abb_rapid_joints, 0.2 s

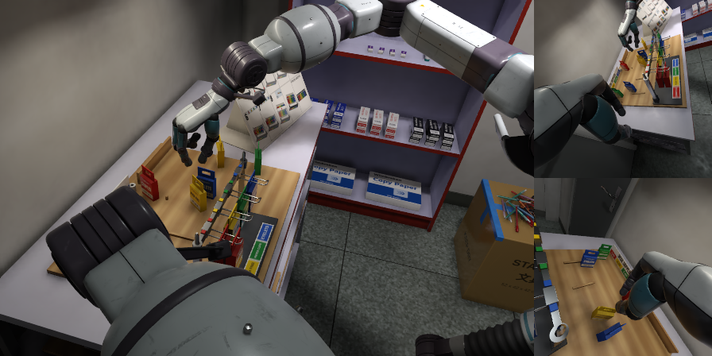R joints 133 44 -113 97 89 -37 17, 823 -116 168, 4 5 -100, 77 63 6, 4, tips 21 41 153, 24 76 155, 9 54 93. L joints 134 69 -101 103 112 -59 -26, 710 332 253, 0 0 -100, -57 82 0, 11, tips 21 -36 153, 23 -81 155, 9 -54 93. Torso joints 420. Base. Camera 482 660 756, 16 -78 -60, -96 -26 8
T_ROB_R: MoveAbsJ [133.2,44.2,-112.7,97.0,88.7,-37.1,16.7], vmax, fine, tool0;
T_ROB_R: g_MoveTo 4.0;
T_ROB_R: Set_thumb [21.2,40.8,153.2];
T_ROB_R: Set_index [23.8,76.0,155.1];
T_ROB_R: Set_middle [8.7,54.4,92.8];
T_ROB_L: MoveAbsJ [134.4,69.5,-100.8,102.6,111.6,-58.6,-26.2], vmax, fine, tool0;
T_ROB_L: g_MoveTo 11.3;
T_ROB_L: Set_thumb [21.5,-35.8,153.4];
T_ROB_L: Set_index [23.3,-80.6,155.1];
T_ROB_L: Set_middle [9.0,-54.4,92.5];
Set_torso [420.3];
Set_base [0.0,0.0,0.0];

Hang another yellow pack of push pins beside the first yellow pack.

T_ROB_R: MoveAbsJ [128.6,44.3,-111.2,93.0,94.4,-35.3,4.3], vmax, fine, tool0;
T_ROB_R: g_MoveTo 4.3;
T_ROB_R: Set_thumb [21.1,40.6,153.3];
T_ROB_R: Set_middle [8.7,54.5,92.9];
T_ROB_L: MoveAbsJ [134.3,69.6,-100.9,102.6,111.6,-58.5,-26.4], vmax, fine, tool0;
T_ROB_L: g_MoveTo 11.6;
T_ROB_L: Set_thumb [21.6,-35.3,153.0];
T_ROB_L: Set_index [23.2,-80.5,155.1];
T_ROB_L: Set_middle [8.9,-54.4,92.6];
Set_torso [421.8];
Set_base [-0.1,-0.1,0.0];
